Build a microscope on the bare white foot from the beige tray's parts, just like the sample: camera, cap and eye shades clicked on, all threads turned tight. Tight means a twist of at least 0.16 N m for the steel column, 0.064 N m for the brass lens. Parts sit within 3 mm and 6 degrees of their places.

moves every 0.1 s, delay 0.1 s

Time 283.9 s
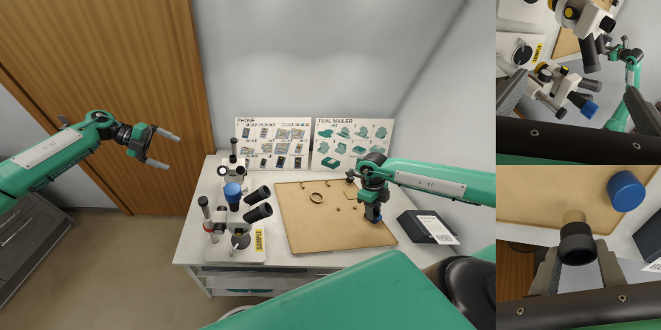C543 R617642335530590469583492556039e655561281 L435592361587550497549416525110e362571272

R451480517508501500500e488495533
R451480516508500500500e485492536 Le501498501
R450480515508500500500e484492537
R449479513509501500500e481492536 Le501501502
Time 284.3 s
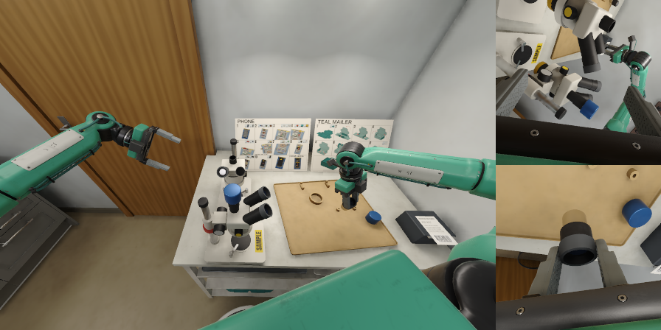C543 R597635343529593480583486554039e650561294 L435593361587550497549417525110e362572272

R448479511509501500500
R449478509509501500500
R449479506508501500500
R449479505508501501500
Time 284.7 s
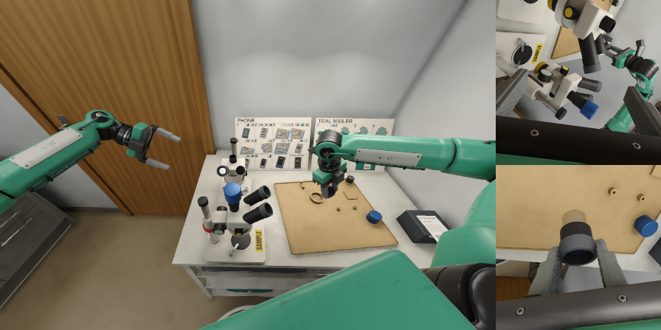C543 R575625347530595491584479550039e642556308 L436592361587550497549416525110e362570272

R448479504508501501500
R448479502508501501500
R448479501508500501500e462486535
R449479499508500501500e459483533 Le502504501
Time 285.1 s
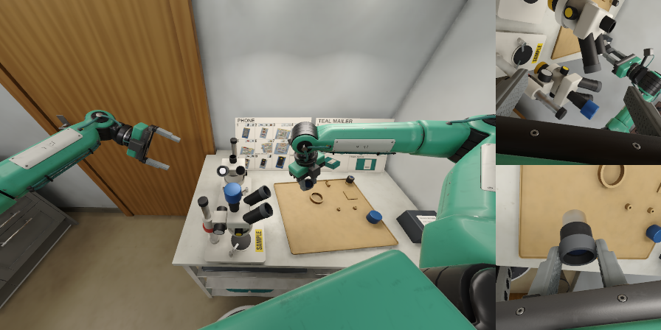C543 R553617349529596502585473546039e629552323 L436592361587550497549416525110e362570272

R449479497508501501500
R448478495509501501500
R449478493508501501500
R450479491508501501500
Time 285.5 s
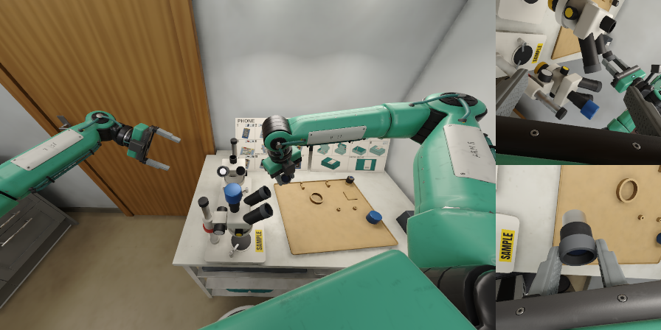C543 R531608347528595514585469542039e611545336 L436593361587550497549416525110e362572272

R450480489508501501500e448482520
R450479488508500501500e447480516
R451479488508500501500e446480512
R451480490508501502500e445471505
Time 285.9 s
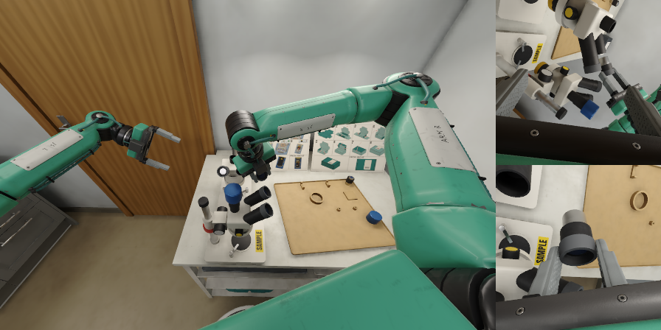C543 R507599342527593526586465537039e583535346 L436593361587550497549416525110e362572272

R454484493508501502500e448471501
R469496503506500501500
R485509512
R497510512
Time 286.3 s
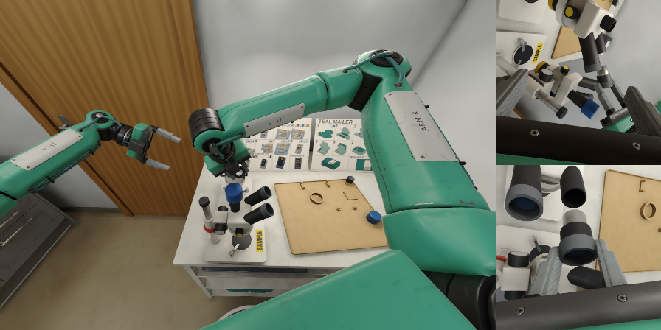C543 R493597343526591533587463533039e568529347 L436593361587550497549416525110e363572273

hold
hold
R501498498501500500500
hold
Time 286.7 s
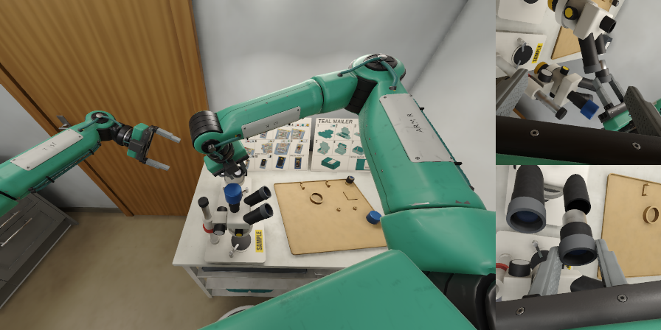C543 R493598344526591533587463533039e567530346 L436593361587550497549416525110e362572272

hold
hold
hold
hold
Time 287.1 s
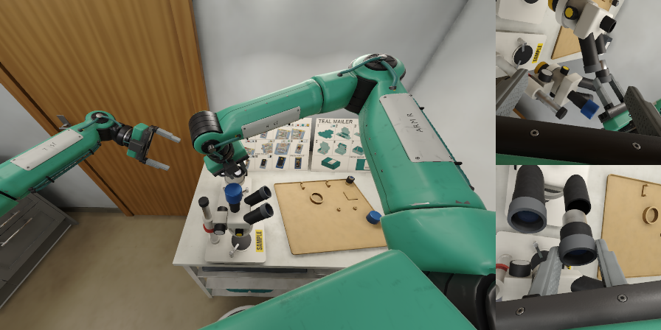C543 R493598344526591534587463533039e567530346 L436593361587550497549416525110e362572272

R504502502500499502500
R507504506501498503500
R507505506501498502500
R504503504
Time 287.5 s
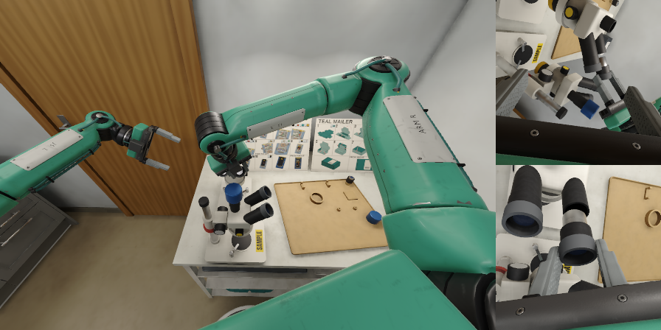C543 R495599346523591535587465534039e570531346 L436593361587550497549416525110e362572272

R501503503
R500503503
R501502502
hold
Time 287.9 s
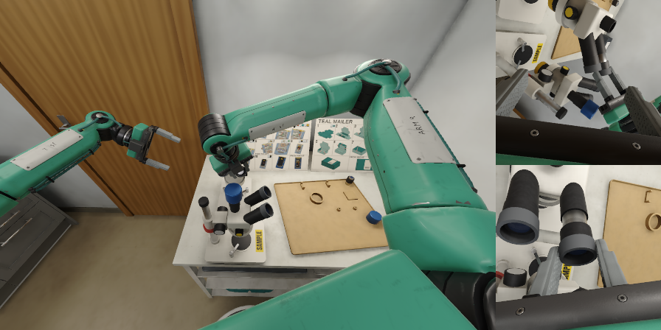C543 R495601348523591535587465535039e572532347 L436593361587550497549416525110e362572272

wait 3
R500499499
R501499499
hold
hold
R501499498
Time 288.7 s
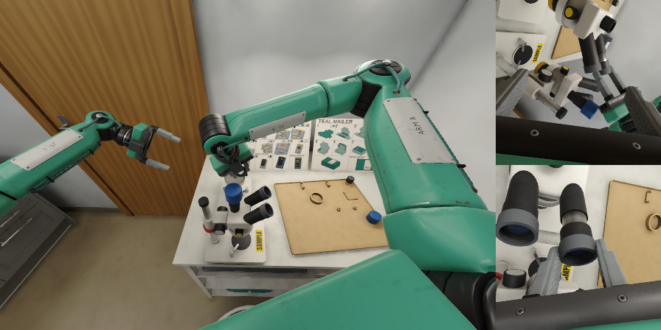C543 R495601348523591535587465535039e572532347 L436593361587550497549416525110e362572272

hold
hold
hold
R501504504
R501509509
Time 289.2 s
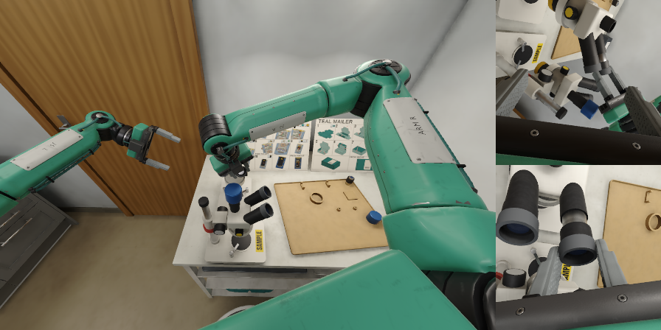C543 R495601348523591535587465535039e572532347 L436593361587550497549416525110e362572272

R502509510
R502506506
R501502502
hold
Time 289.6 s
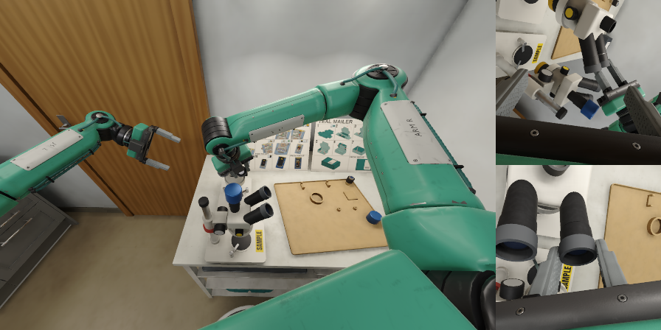C543 R495605352523591535587465535039e572534347 L436593361587550497549416525110e362572272

hold
hold
R501500500500500500516
hold
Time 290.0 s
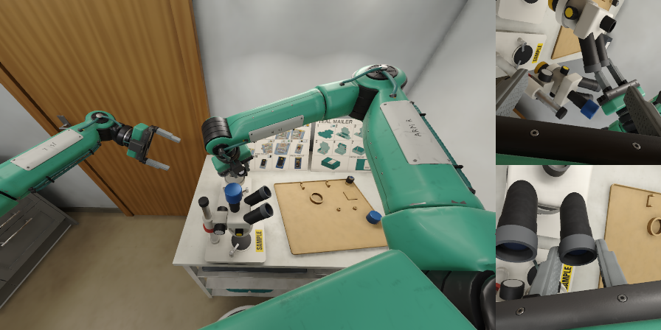C543 R495605352523591535587465535041e572534347 L436593361587550497549416525110e362572272

hold
hold
R500495497
R498489495
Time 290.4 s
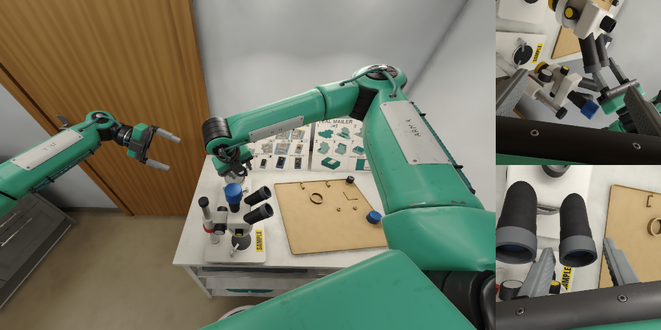C543 R495605352523591535587465535055e572535347 L436593361587550497549416525110e362572272

R497485493
R497483493
R497487494
R499493497
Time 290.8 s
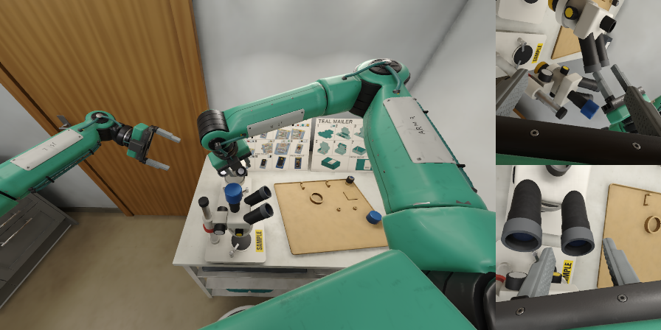C543 R494599350523591535587465535055e571532347 L436593361587550497549416525110e362572272

hold
hold
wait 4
R502500499
hold
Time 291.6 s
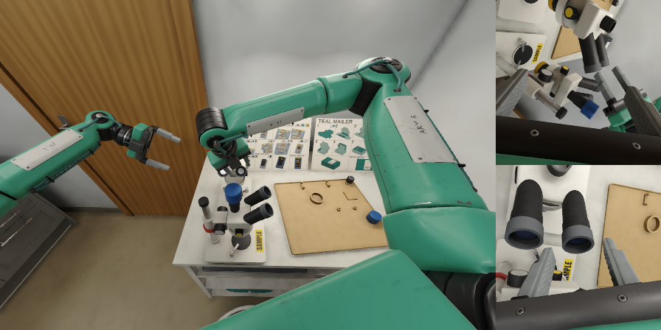C543 R494598350523591535587465535055e571531347 L436593361587550497549416525110e362572272

hold
hold
R506493495498499500508
R515489492497499499500
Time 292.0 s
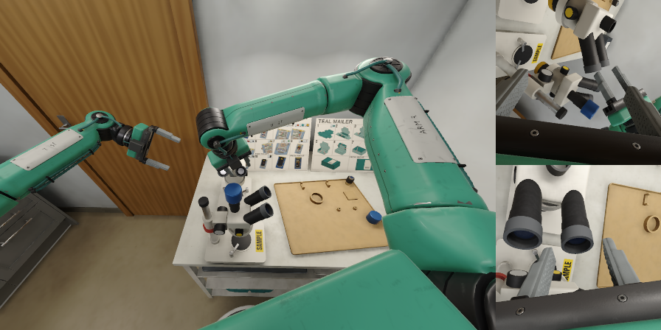C543 R494598349523591535587465535055e571531346 L436593361587550497549416525110e362572272

R530498494496498499500e529500495
R544511497494497499500e543508493
R552517498493497499500
R553518498493497498500
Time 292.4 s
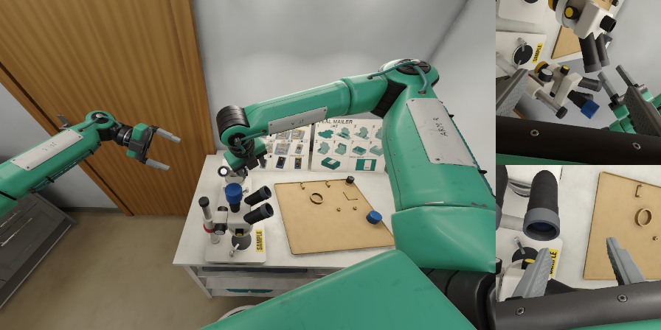C543 R511600348523593528585467541063e589533343 L436593361587550497549416525110e362572272

R551518498493496498500
R549517498493496498500
R550517498493497498500e547515478
R552517498493497498500e547513474
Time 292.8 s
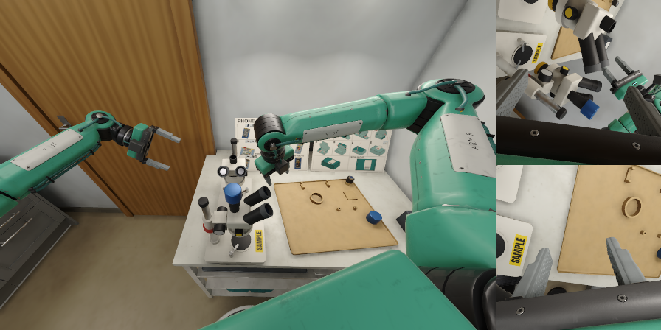C543 R529607348524595520582469549063e605539338 L436593361587550497549416525110e362572272

R551516498494497499500
R550517498494497499500
R550517498493497499500
R550517498493496499500
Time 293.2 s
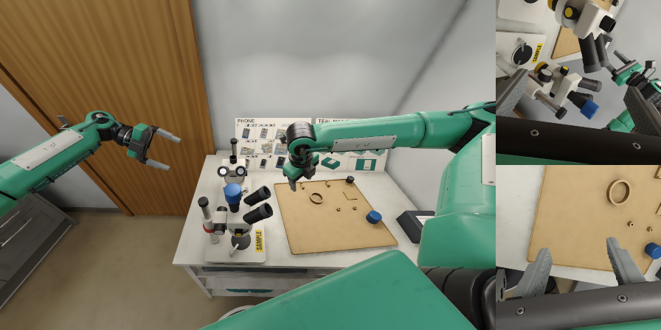C543 R551615348524596512579473555063e625546326 L436593361587550497549416525110e362572272

R551517497493496499500
R551517497493497499500
R551516498493497499500
R549516498494496499500
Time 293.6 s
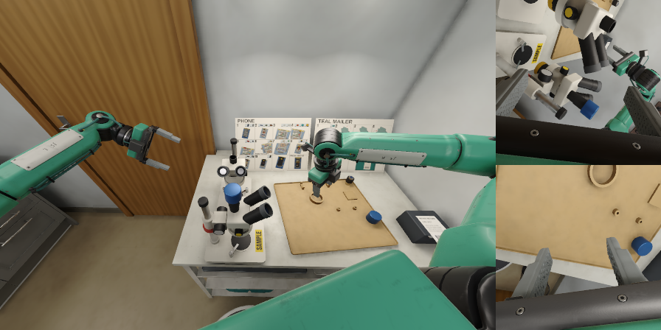C543 R572623347524597503576479562063e641554309 L436593361587550497549416525110e362572272

R550517498494496499500
R550517497493497499500
R550516497493497499500
R550516497493496499500
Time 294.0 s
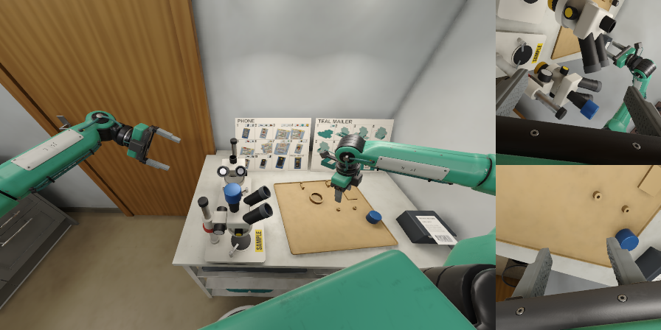C543 R594630347525597494572485568063e650559294 L436593361587550497549416525110e362572272

R549516498493496500500
R549516498493497500500
R549516497494497500500
R549516497494496500500e503505486
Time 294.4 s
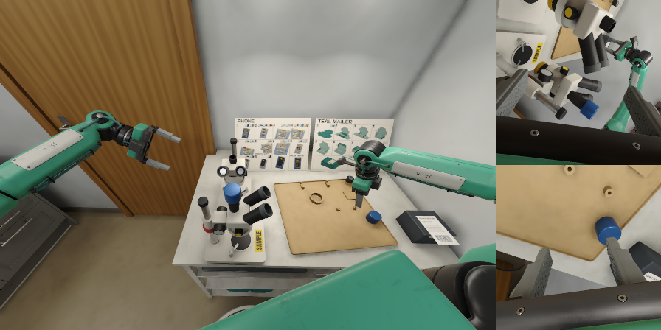C543 R615638347525596485568493573063e654562283 L436593361587550497549416525110e362572272

R547517497494496500500e501504491
R543519497494497500500e500503496
R529523497
R516525496498499499500
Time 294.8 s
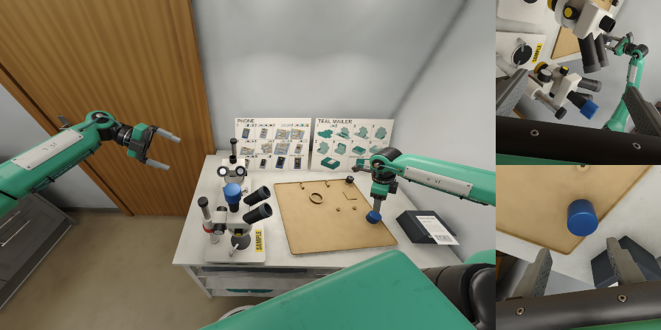C543 R634647347526594478565500576063e656563278 L435593361587550497549416525110e362572273

R505516497
hold
R499499498501500500500
hold
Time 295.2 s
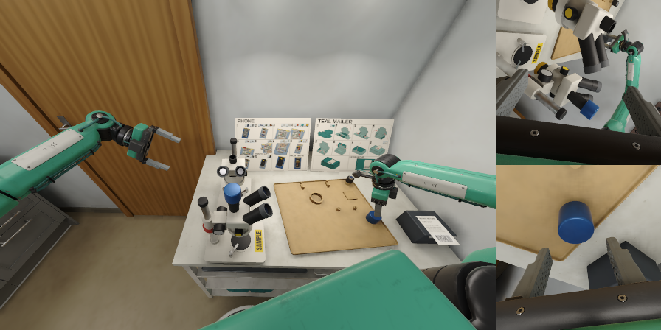C543 R637653346527594477564500577063e655563280 L435593361587550497549416525110e362572272

R500500499
R501509498
R502519496
R503525495
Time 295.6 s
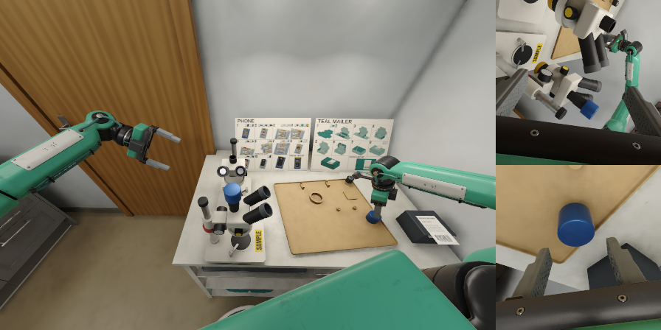C543 R637656346526594478564500577063e655563280 L435593361587550497549416525110e362572273

R503527496
R502522497
R502516497
R500507498
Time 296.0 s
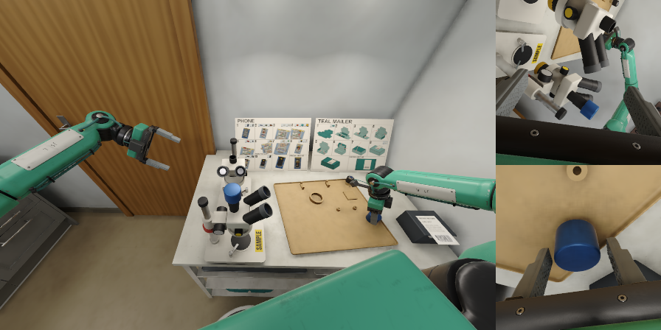C543 R639666345526594478564500576063e654563285 L435593361587550497549417525110e362572272

hold
hold
R500498498500500500472
hold
hold
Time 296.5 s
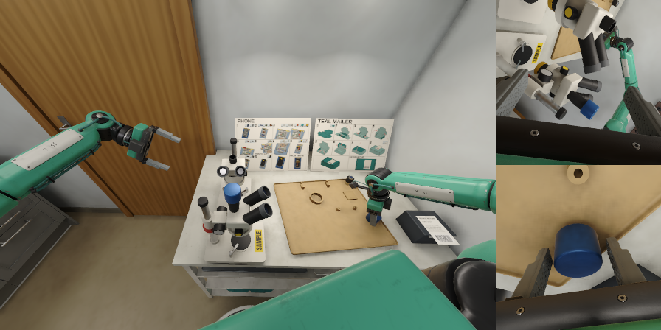C543 R639668344526594478564500576063e654563286 L435593361587550497549416525110e362572272

hold
hold
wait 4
R499499499
R498498499
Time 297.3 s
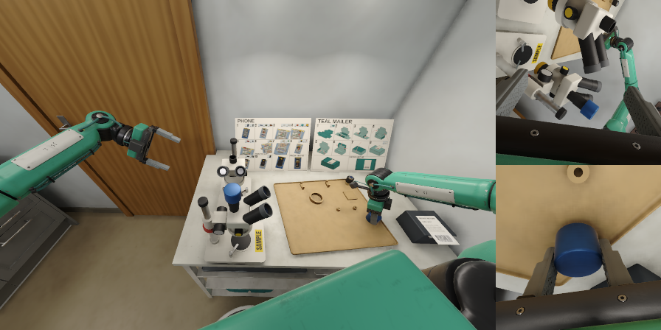C543 R639668344526594478564500576046e654563285 L435593361587550497549416525110e362572272

hold
hold
hold
R499486500
R499473503501498500500
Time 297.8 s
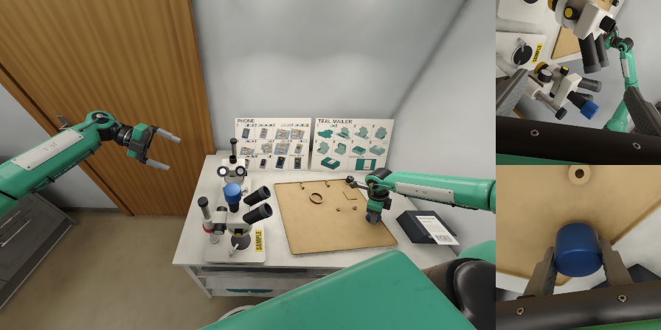C543 R638668344526594478564500576046e653563285 L435593361587550497549416525110e362572272

R499470515501493501500
R498476528500488501500
R497482538500484501500
R497486542500483501500
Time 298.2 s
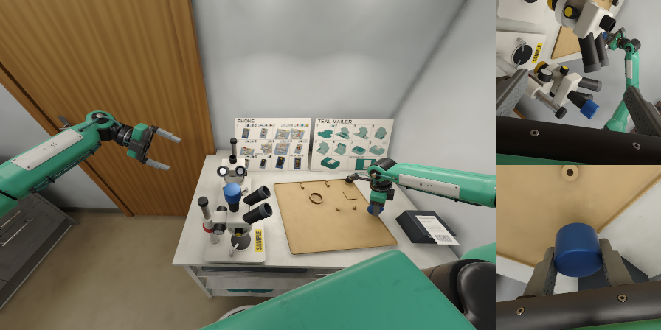C543 R638657351527594481557500582046e654562285 L435593361587550497549416525110e362572273

R498486542501483500500
R498486541501483500500
R498486540501482500500
R498486540500482500500
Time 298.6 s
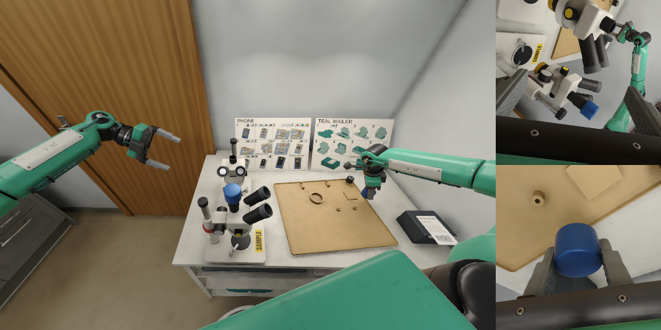C543 R637652369530595489534500594046e649561295 L435593361587550497549417525110e362572272

R498486541500482499500
R497487542501483499500
R497490541501483498500
R498494537500484498500
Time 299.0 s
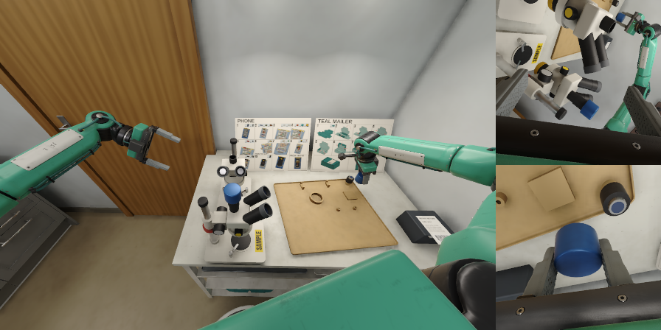C543 R636647387532595497508500600046e644560305 L435593361587550497549417525110e362572272

R498506525500489499500
R499516510500495500500
R500513501
R500504499
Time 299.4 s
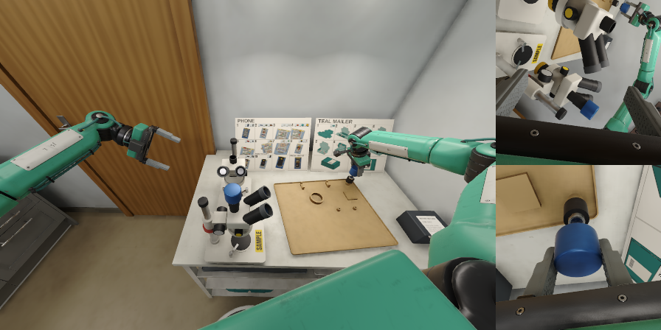C543 R636649399534594502492501600046e638561313 L436593361587550497549417525110e362572272

hold
hold
hold
hold
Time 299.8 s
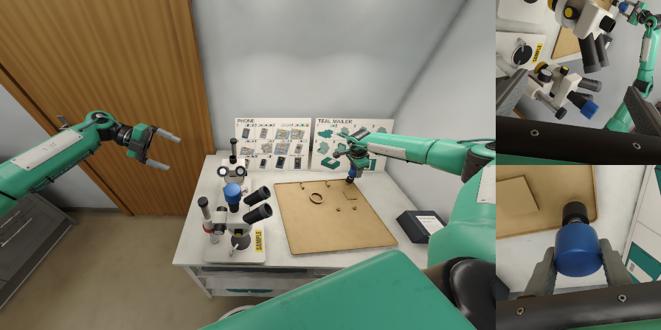C543 R636651399534594503492500600046e637562314 L435593361587550497549416525110e362572272

R500501498501500499500
R500504498
R500504498
R499503499500500499500
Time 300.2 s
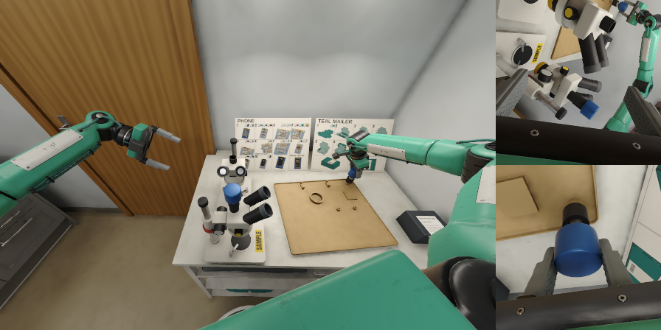C543 R636652399534594503492500600046e637562314 L436593361587550497549416525110e362572272

R499504499
R499504499
R499502499
hold
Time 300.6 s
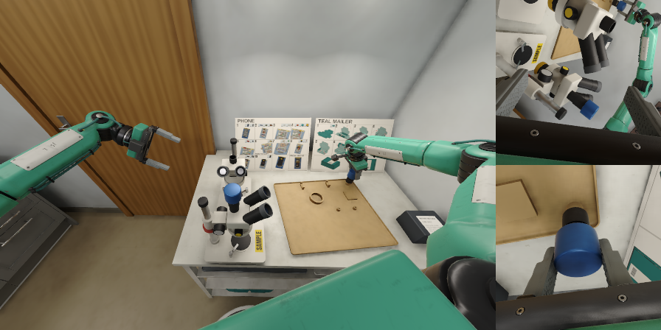C543 R636655399535594503492500600046e637563315 L436593361587550497549416525110e362572272

hold
R500498498
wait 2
R499502499
R499506499
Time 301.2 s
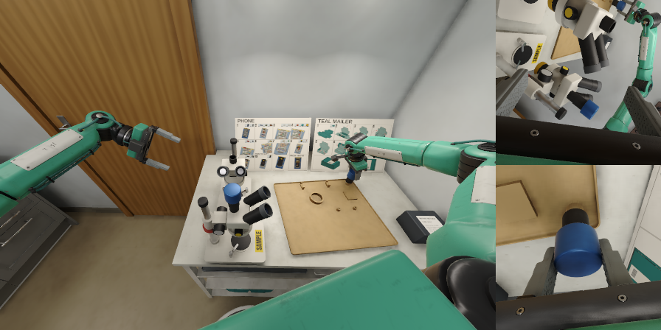C543 R636655399535594503492500600046e637563315 L436593361587550497549416525110e362572272

R500509498
R500512499
R500513499
hold
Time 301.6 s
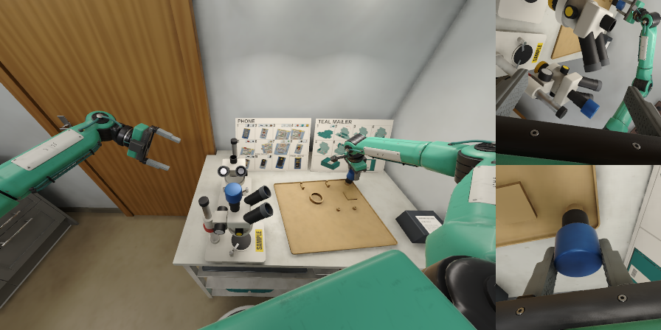C543 R636656400536593504492499600046e637564317 L436593361587550497549416525110e362572273

hold
R501500498
R500487498
R497473498
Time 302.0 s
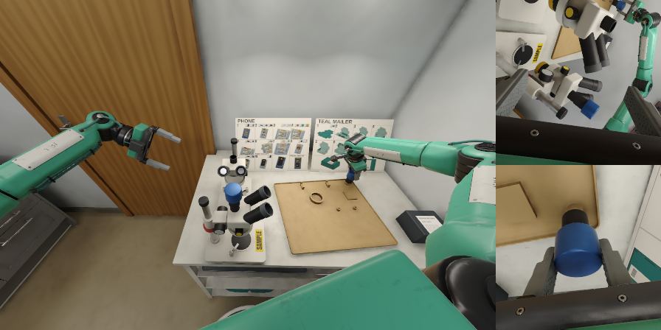C543 R636655399536593503492500600046e636563316 L436593361587550497549416525110e362572273

R490463496
R474464494501499500500
R459470493
R452476493500498500500e494491508 Le502501502
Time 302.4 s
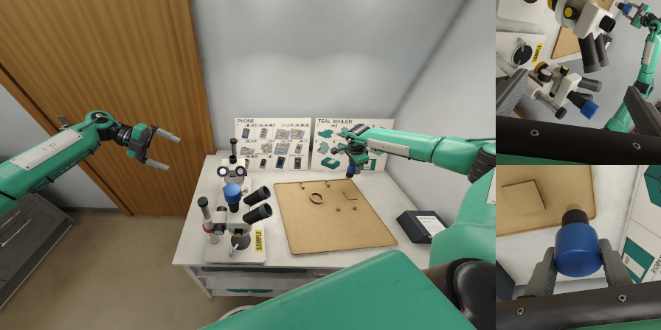C543 R629642398535594504491499600046e639560312 L435592361587550497549416525110e361572272

R450477493
R450477492500499500500
R450477491501499500500
R450477492501498500500
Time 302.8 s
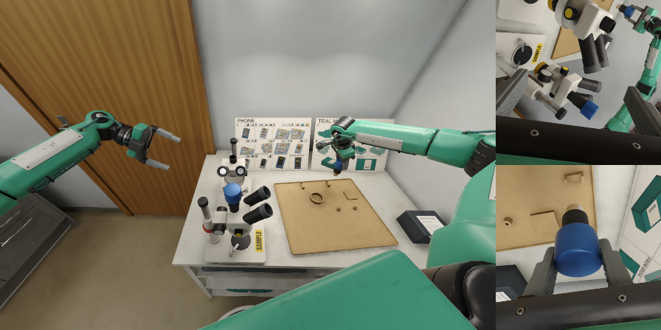C543 R608633394535594505489499599046e637557314 L436593361587550497549417525110e362572272

R451476492
R450476492500498501500e482488519
R450477492e481487519
R450477492500499500500
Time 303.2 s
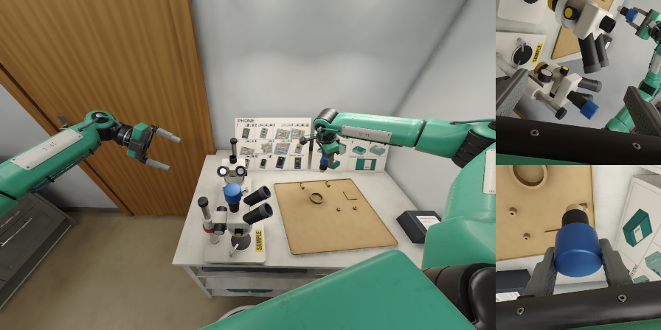C543 R587623391534594507486498599046e632553320 L436593361587550497549416525110e362572272

R451477491500499500500
R451477491500498500500
R451477492501498500500
R450477492
